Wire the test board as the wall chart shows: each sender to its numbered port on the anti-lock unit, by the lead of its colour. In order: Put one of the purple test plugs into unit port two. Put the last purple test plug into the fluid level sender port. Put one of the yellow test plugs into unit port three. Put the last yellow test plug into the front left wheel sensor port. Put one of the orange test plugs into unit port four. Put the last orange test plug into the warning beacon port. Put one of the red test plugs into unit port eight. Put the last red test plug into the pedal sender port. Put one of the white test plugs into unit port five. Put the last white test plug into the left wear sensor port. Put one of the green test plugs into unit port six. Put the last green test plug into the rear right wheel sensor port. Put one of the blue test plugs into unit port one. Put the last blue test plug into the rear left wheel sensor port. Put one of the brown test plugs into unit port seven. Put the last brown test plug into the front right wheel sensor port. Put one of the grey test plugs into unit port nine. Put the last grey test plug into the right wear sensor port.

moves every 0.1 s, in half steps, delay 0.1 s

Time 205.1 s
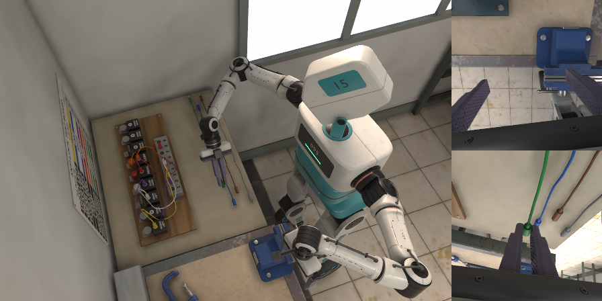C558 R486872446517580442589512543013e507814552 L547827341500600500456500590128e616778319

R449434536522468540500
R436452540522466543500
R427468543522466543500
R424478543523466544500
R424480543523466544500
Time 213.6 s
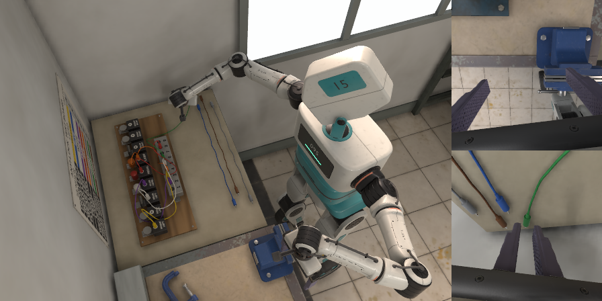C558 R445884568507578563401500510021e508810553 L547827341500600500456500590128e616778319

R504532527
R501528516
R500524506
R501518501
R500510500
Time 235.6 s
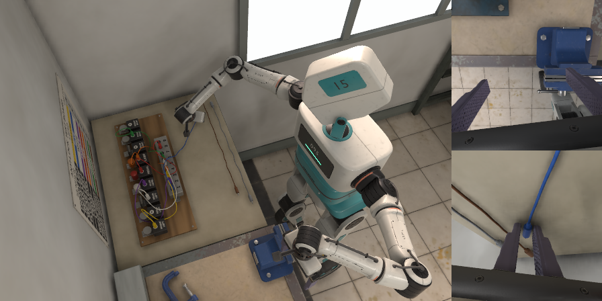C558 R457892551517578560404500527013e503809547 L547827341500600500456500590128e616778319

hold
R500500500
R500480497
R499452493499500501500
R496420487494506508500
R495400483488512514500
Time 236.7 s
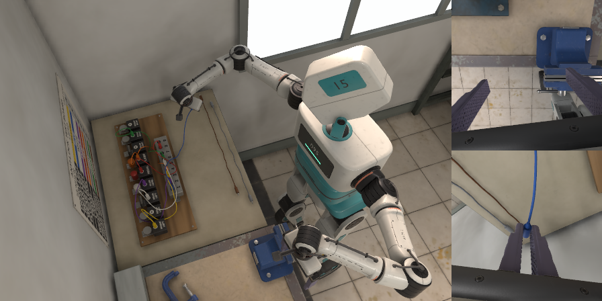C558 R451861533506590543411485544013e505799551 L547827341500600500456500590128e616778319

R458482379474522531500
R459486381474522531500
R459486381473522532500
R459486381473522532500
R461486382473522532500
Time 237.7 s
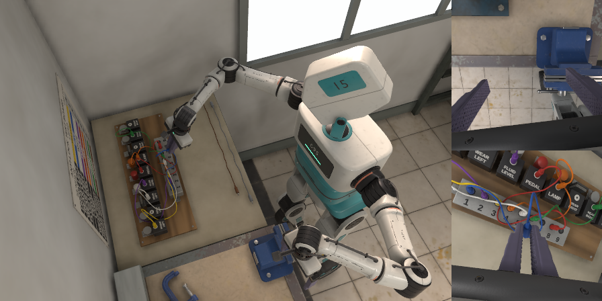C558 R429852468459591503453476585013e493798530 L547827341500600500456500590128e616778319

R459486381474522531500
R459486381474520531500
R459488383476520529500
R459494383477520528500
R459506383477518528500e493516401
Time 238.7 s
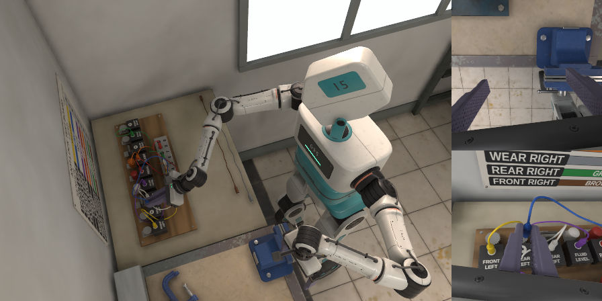C558 R412865416422562492490500600013e489814492 L547827341500600500456500590128e616779319

R500548503
R500528503
R500510503
hold
hold
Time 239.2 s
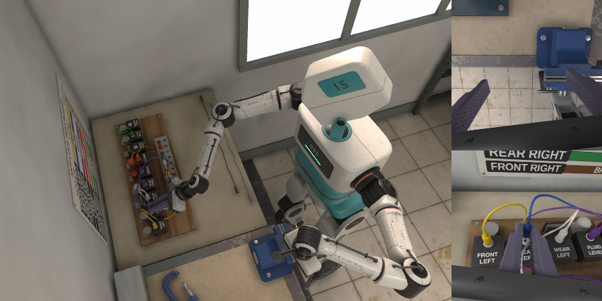C558 R412873417422562492490500599013e489817492 L547827341500600500456500590128e616779319

R501504501501502499500e501494496
R501508501e501496496
R501510501e501502499
R500514500e501506499
R500516500
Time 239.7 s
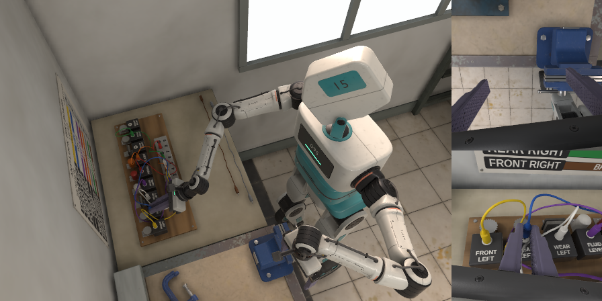C558 R412875417422562493491500600013e490817491 L547827341500600500455500590128e616778319

R501522501
R501530501500500497500
R503536503503500494500
R504542504504500493500
R506548506
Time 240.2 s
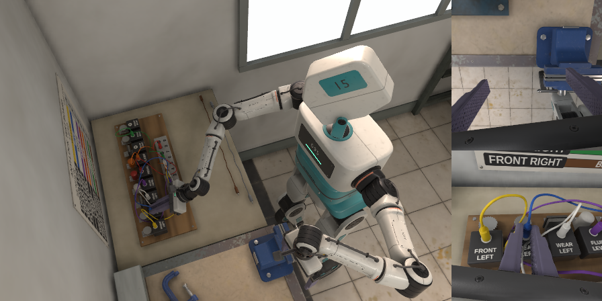C558 R412878417421561493491499600013e490820490 L547827341500600500456500590128e616778319

R506540506503500492500
R506538506
R503518503502500493500
R501500501499500496500
R501494501
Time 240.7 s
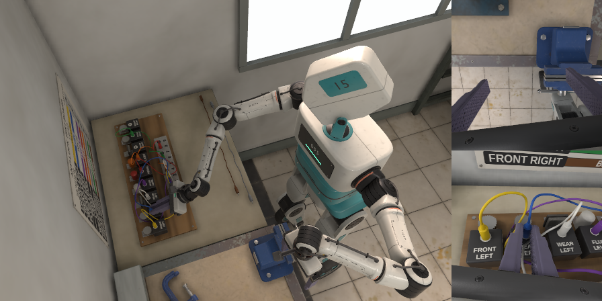C558 R412878417421561493490500600013e490820491 L547827341500600500456500590128e616778319

hold
hold
hold
R500498500
hold
hold
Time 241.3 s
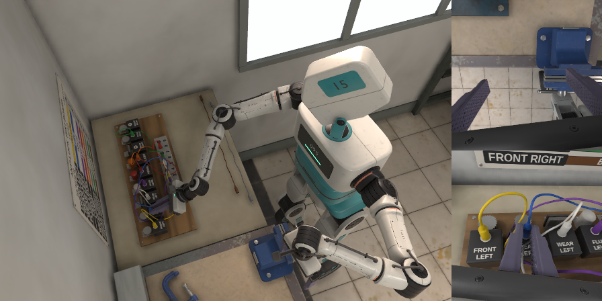C558 R412878417422562493491500600013e490820491 L547827341500600500456500590128e616778319

hold
R501498501500500500510
R501498501500500500508
hold
hold
hold
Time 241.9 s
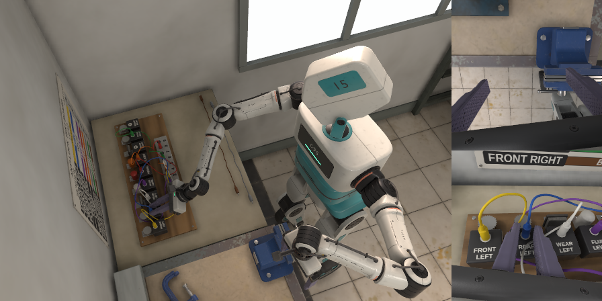C558 R413878417422562493491500600021e490820491 L547827341500600500456500590128e616778319

R508482500
R518454502500502500500
R531426503496506493500
R540410506490510484500e490452521
R556414515483518474500
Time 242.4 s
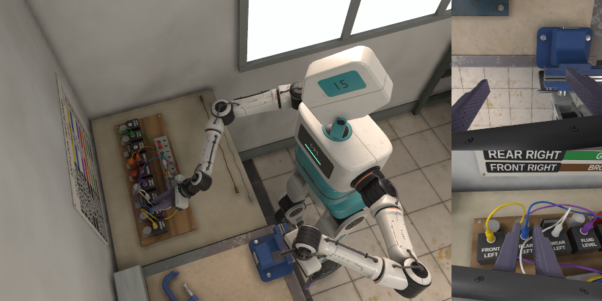C558 R419864418425566493495504600021e488813495 L547827341500600500456500590128e616778319

R572428525477524464500
R583458537474528459500
R588488545472528457500e499496548
R588508548471528456500e503506561
R587514549472530454500e507514565
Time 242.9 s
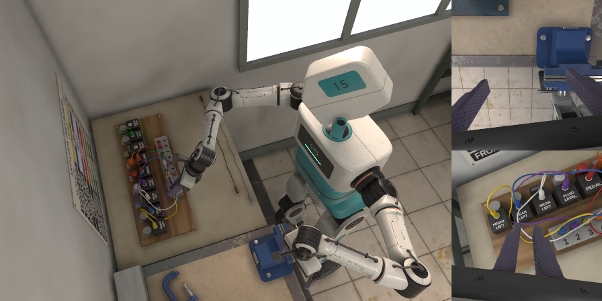C558 R441854428451587489524525594021e488809508 L547827341500600500456500590128e616778319

R586518548472530454500e512520567
R584518547471530453500e517522572
R583516548471530453500
R583516545471530453500
R583518545472530454500
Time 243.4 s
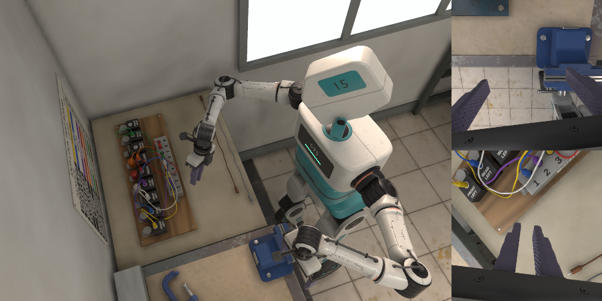C558 R464858441485595473560531574021e493815529 L547827341500600500456500590128e616778319

R584518547471530456500
R586518548471528456500
R587518549471528456500
R588526545471528456500
R588538540472526457500
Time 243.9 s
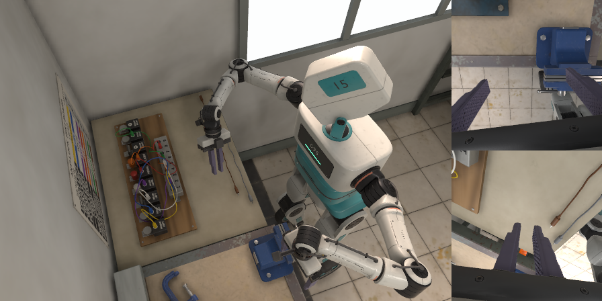C558 R487863454511585449587517547021e511815556 L547827341500600500456500590128e616778319

R570552524477524461500
R545564506479520467500
R526564495486514477500
R511554489493508487500
R504532490497504494500
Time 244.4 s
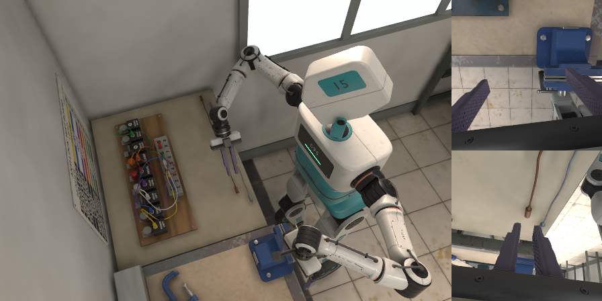C558 R498878455521571433595500531021e520813564 L547827341500600500455500590128e616778319

R501512499499502499500
hold
R500500500
hold
R504510485
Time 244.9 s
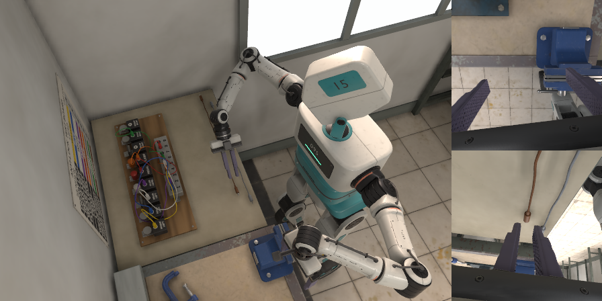C558 R499880455521571433595500530021e520813564 L547827341500600500456500590128e616778319

R510522470
R512532463e481526480
R510536462
R508532470
R504530485
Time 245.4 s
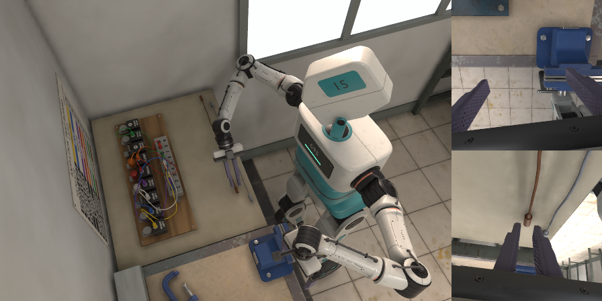C558 R501888446521571433595500530021e516821558 L547827341500600500456500590128e616778319

R502524493
R500518497
R500512500
hold
hold
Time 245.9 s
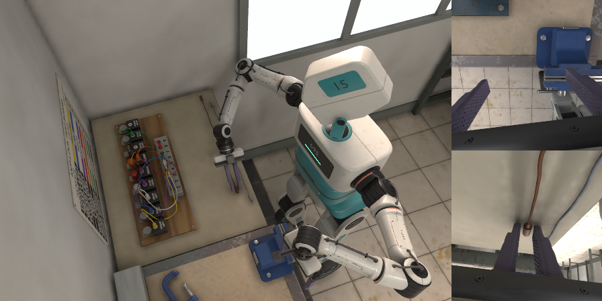C558 R502892445521571433595500530021e515823557 L547827341500600500456500590128e616778319

R500502500500500500479
hold
hold
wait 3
R499492501
R497466506501498501500
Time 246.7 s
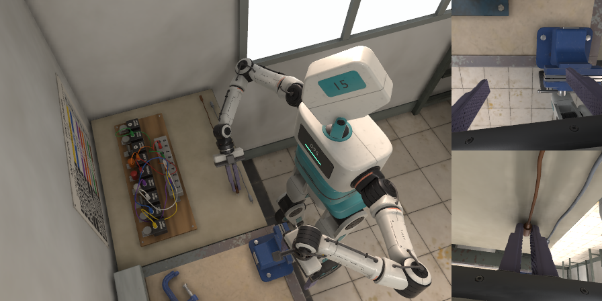C558 R502892445521571433595500530013e515823557 L547827341500600500456500590128e616778319

R496434510504494507500
R497410514508486517500
R488400520514478529500
R470402526519472534500
R450414532521470536500
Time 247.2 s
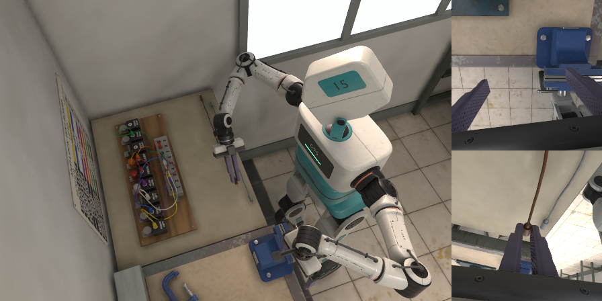C558 R499871449516579441590512542013e514814559 L547827341500600500456500590128e616778319

R429438538521468539500
R413460542521466541500
R406474544522466543500
R406480544523466544500
R407482542525466543500
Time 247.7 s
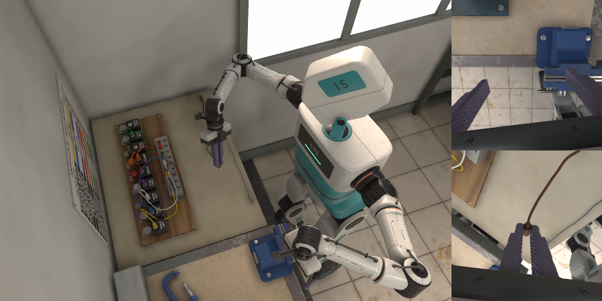C558 R478857460499592461563531571013e508812553 L547827341500600500456500590128e616778319

R406484544523466544500
R406484544523466544500
R407484545523468544500
R409482544523468544500e506488509
R407482545523466544500e510486513
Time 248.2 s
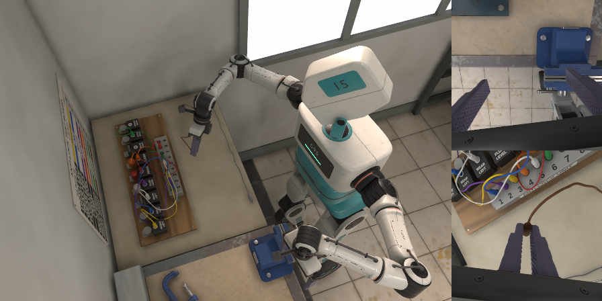C558 R452853472470592476523531592013e507810552 L547827341500600500456500590128e616778319

R403482547522466543500
R402488548521468544500
R400498549521468544500
R409520544519470540500
R433560531518472536500
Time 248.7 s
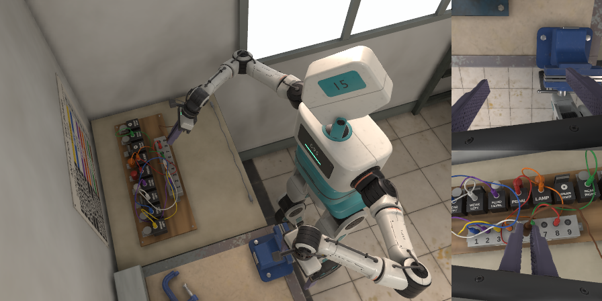C558 R426850485442579480483513598013e511810557 L547827341500600500456500590128e616778319

R462588518515478530500
R487588507508488517500
R499574501
R501558499
R501540499
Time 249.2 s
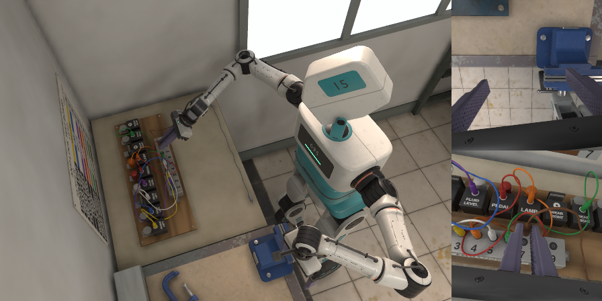C558 R418870489432570479469499595013e514814559 L547827341500600500456500590128e616778319

R503520500
hold
hold
hold
R500504500499500501500
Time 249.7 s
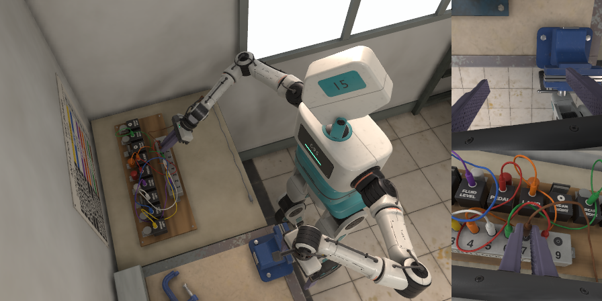C558 R418874489432570478470500595013e514815559 L547827341500600500456500590128e616778319

R499508501
R499512501
R500514500
R501518499
R501522499
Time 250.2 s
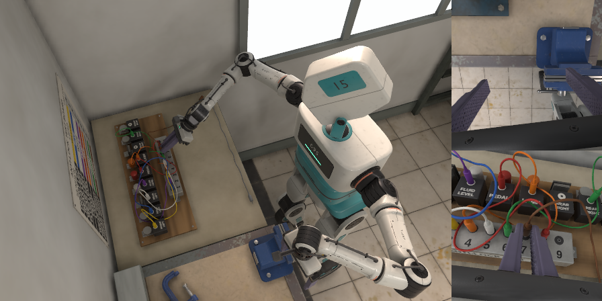C558 R418877489431569478470500595013e514815558 L547827341500600500456500590128e616778319

R501530499501500496500
R503534500502500493500
R506540500503500492500
R507546502
R508540500503500492500
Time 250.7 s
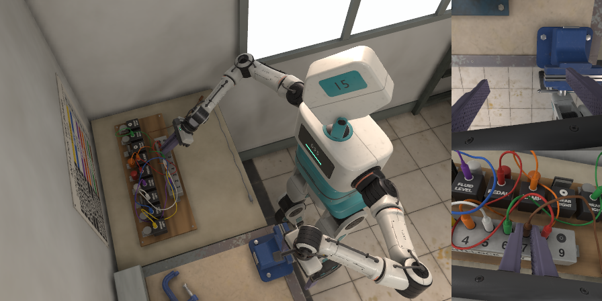C558 R418879489431569479470499595013e514817558 L547827341500600500456500590128e616778319

R507536502
R506518500502500493500
R501500499499500496500
R501496499499500499500
hold
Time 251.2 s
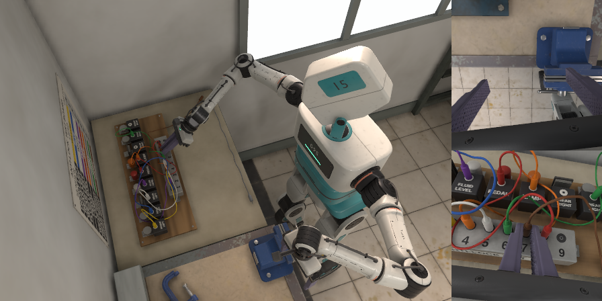C558 R418879489432570478470500595013e514817558 L547827341500600500456500590128e616778319

hold
hold
R501494499500498500510
R501494499500498500508
hold
hold
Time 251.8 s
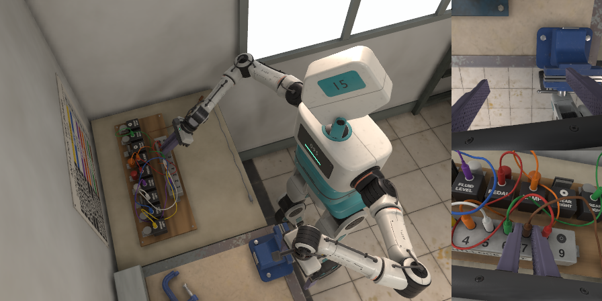C558 R418878489432570478469500595023e514816558 L547827341500600500456500590128e616778319

R500498503
R507480504
R518454507
R530428510504498493500
R535410516510494487500
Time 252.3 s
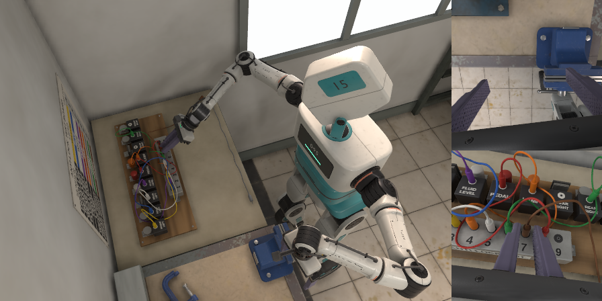C558 R421872490432570478469500595021e516812561 L547827341500600500456500590128e616778319

R540414536519490479500
R544430557526484469500
R544462577529480464500
R541492591532480461500
R538510597533480459500
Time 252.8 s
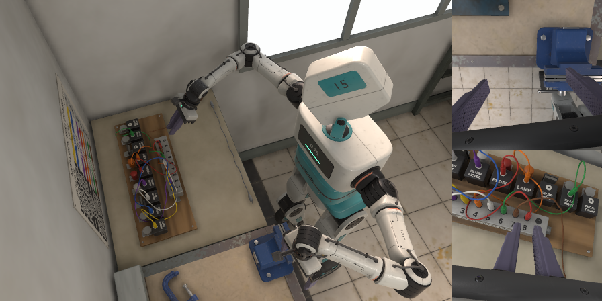C558 R432854505454588487455489589021e518805563 L547827341500600500456500590128e616778319

R534516595532480458500
R532520597533480459500e478502483
R534522595533480459500e473500478
R532520597535480458500
R531520595535478458500
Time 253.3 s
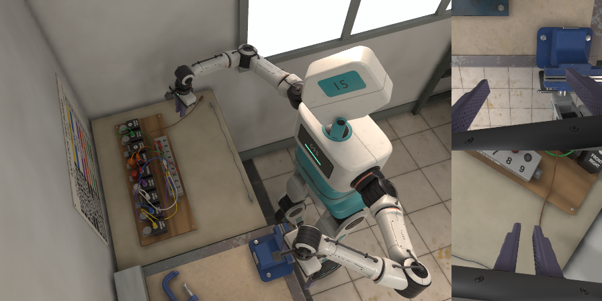C558 R441858531490599510434486574021e512806558 L547827341500600500456500590128e616778319

R532520597535478461500
R534524598535480461500
R535534597533480462500
R533546588532480464500
R526558570529484469500
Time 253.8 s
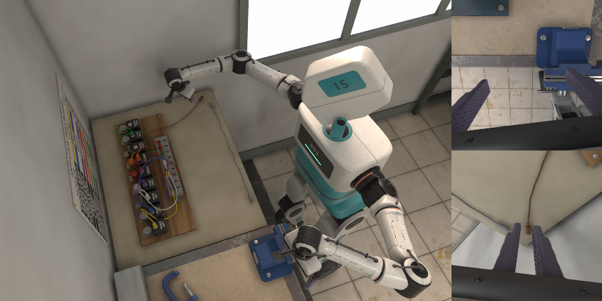C558 R450866557520589540417493556021e508809554 L547827341500600500456500590128e616778319

R519564548522488476500
R512560530514492486500
R508548517509494492500
R504528507
hold
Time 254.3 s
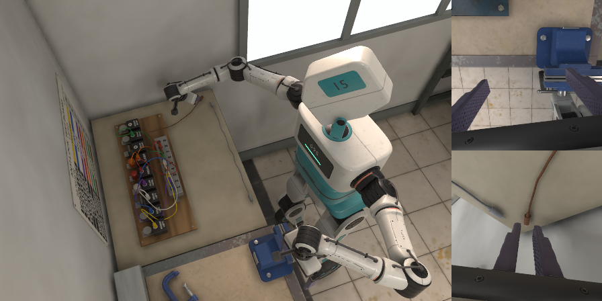C558 R455880567530578555412500547021e506815550 L547827341500600500456500590128e616778319

hold
hold
R507510516
R516522531
R521530539
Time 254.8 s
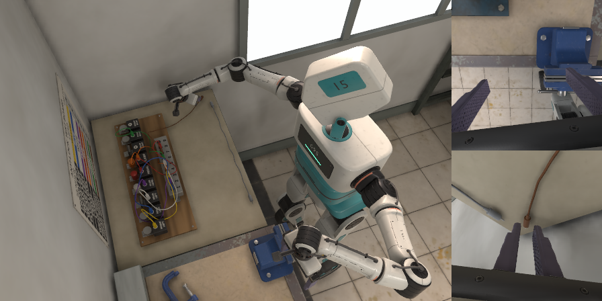C558 R456883570530578555412500547021e507815552 L547827341500600500456500590128e616778319

R519534534
R512532524
R505528514
R503522506501498501500
R501516501
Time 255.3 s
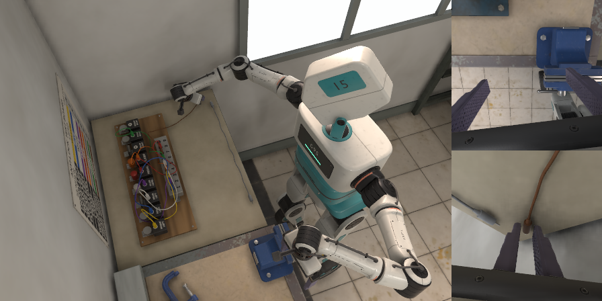C558 R459891576529578556412500547021e510816554 L547827341500600500456500590128e616778319

R500508500500500500500
R500504500
hold
hold
R500500500500500500479
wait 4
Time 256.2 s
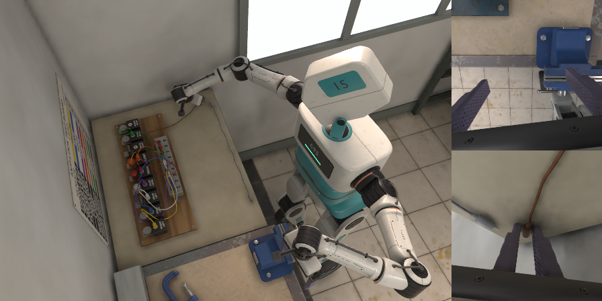C558 R459892576529578556412500547015e509817554 L547827341500600500456500590128e616778319

hold
R499486499
R497458494499500501500
R493428490494504508500
R492404486486508517500
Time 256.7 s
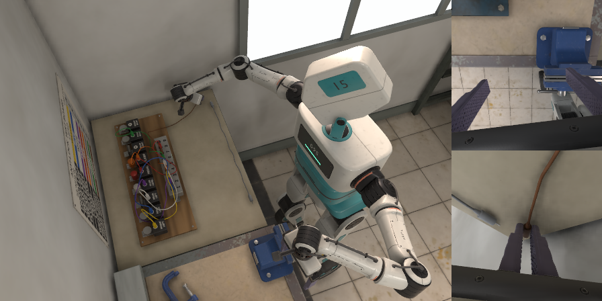C558 R459886575528579555412499547013e511813556 L547827341500600500456500590128e616778319

R482396481477512525500
R464398471474516531500
R438416459471518533500e494476500
R413444451470518535500e479482484
R398464446468518539500e475494477
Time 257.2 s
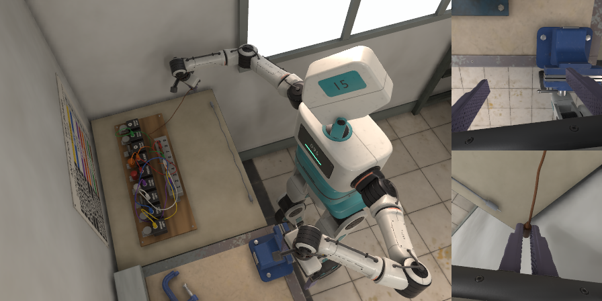C558 R448861567510594532421488560013e513805559 L547827341500600500456500590128e616778319

R393476447467518541500e476500478
R395480449467518541500
R395480446468520542500
R393480445467520543500
R392482446467520543500
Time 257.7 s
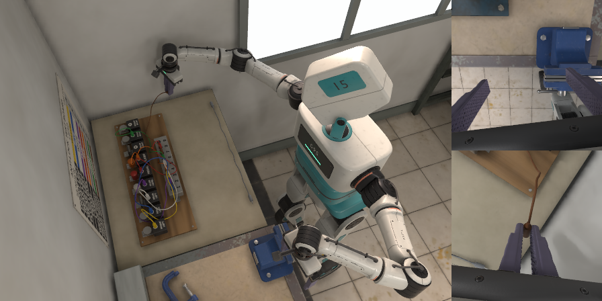C558 R419854552477597502439484578013e507805554 L547827341500600500456500590128e616778319

R392482446467520543500
R391482445468518542500
R389486443467518541500
R388494442468518539500
R402524450471518536500e486534471
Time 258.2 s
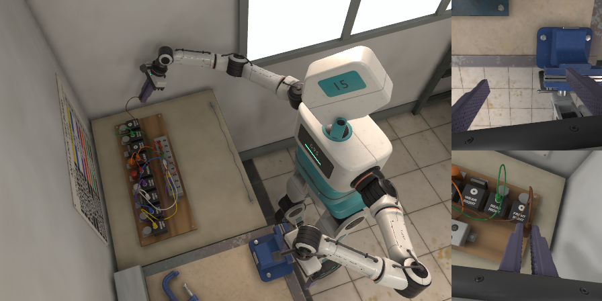C558 R390849537442579481459492591013e502810546 L547827341500600500456500590128e616778319

R428570464475516532500e502550487
R459592481483512525500e511556497
R485588496491506514500
R499572501
R501558501
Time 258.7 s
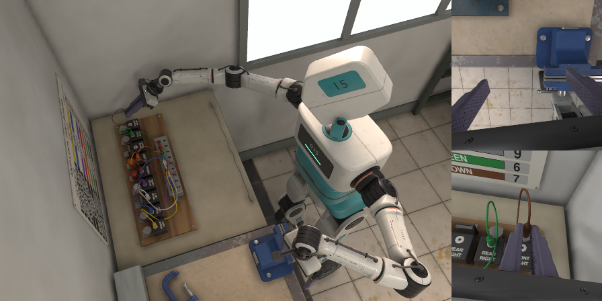C558 R376867530425561476470500595013e502822543 L547827342500600500456500590128e616778319

R501538499
R500516500
hold
hold
R501506499501500499500
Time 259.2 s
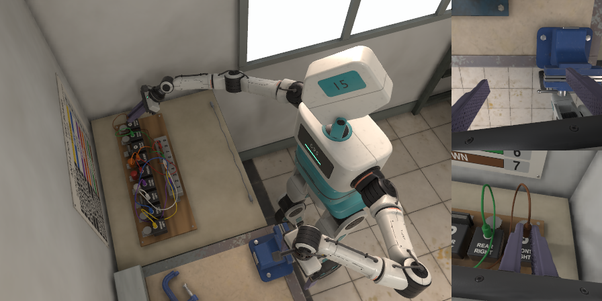C558 R376873530425561476470500595013e502823541 L547827341500600500456500590128e616778319

R501512499500498497500
R501514499
R500514500500500500500
R500518500
R501522501501500499500
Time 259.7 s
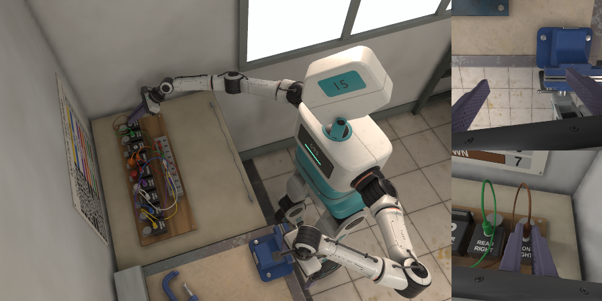C558 R376876530425562476469500595013e501825539 L547827341500600500456500590128e616778319

R503530500503500494500
R506538500
R507544499503500492500
R508550500504500487500
R508544500
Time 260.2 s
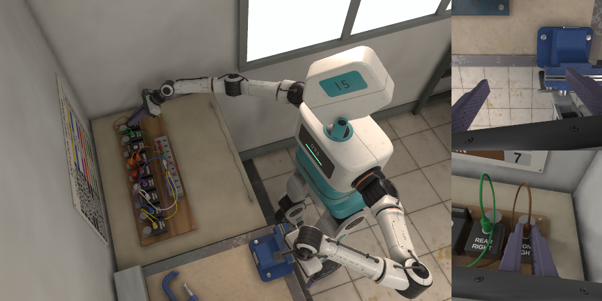C558 R376878530425561477470500595013e500826537 L547827341500600500456500590128e616778319

R508540500504498490500
R506520500502498493500
R503500500500498497500
R503496500
hold
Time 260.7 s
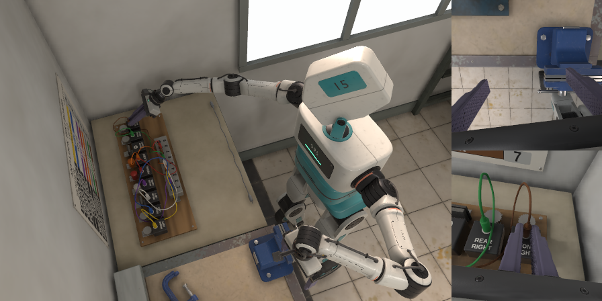C558 R376878530425562476470500595013e501826538 L547827341500600500456500590128e616778319

hold
hold
R500498500500500500500
hold
hold
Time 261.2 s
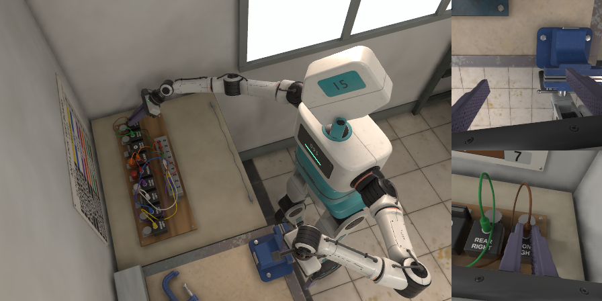C558 R376878530425562476470500595013e501826538 L547827341500600500456500590128e616778319

hold
R501498501500500500510
R501498501500500500508
hold
hold
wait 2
